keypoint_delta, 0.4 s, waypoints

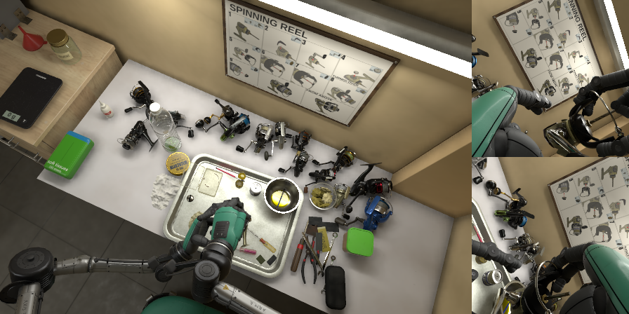R 8 783 130, 43 88 19, -5 -19 98, 52, tips 16 12 124, 24 87 125, 6 72 124, -10 43 56, -22 42 51. L -22 846 120, 95 -32 -2, 1 9 -100, 96, tips 15 12 123, 24 -106 124, 6 -107 125, -10 -40 66, -21 -39 59. Base. Camera 1039, 0 93 36, 100 0 0

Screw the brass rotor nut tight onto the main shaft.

R510495500486503513487511483t503524496i497475497m501499500r500499500l500500500 L500500500t500500500i500500500m500500500r500500500l500500500
